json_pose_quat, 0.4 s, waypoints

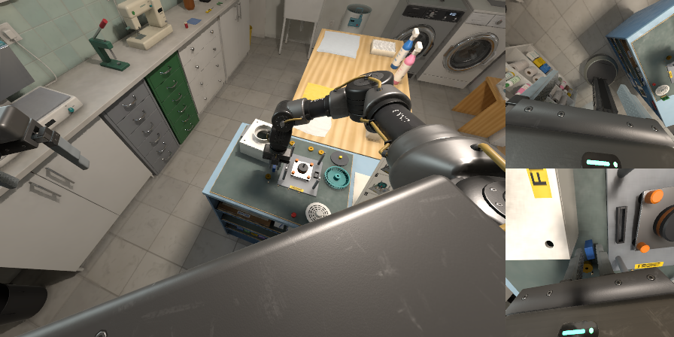R 503 -269 44, 0 1 -100, -57 -82 -1, 24. L 410 280 453, 0 0 -100, 0 -100 0, 110. Base. Head -20 58. Camera 115 -24 743, 50 -18 -85, -34 -94 0
{"right": {"position": [0.503, -0.269, 0.044], "rotation": [0.003, -0.954, 0.299, 0.000], "gripper": 0.024}, "left": {"position": [0.410, 0.280, 0.453], "rotation": [0.000, 1.000, 0.000, 0.000], "gripper": 0.110}, "base": [0.000, 0.000, 0.000], "head": [-0.347, 1.012]}

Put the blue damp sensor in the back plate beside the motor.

{"right": {"position": [0.501, -0.272, 0.048], "gripper": 0.000}, "left": {"position": [0.411, 0.280, 0.453]}, "head": [-0.345, 1.012]}
